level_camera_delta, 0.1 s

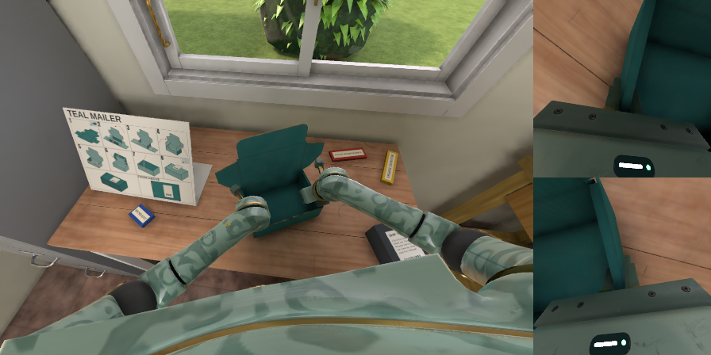R 154 651 352, -12 93 34, 94 0 33, 9. L -61 649 270, -13 93 35, 94 0 34, 9. Base. Head -10 56. Camera 672, 0 83 56, 100 0 0

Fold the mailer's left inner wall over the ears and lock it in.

R500503501501500501491 L500514499501500499498 B500500500
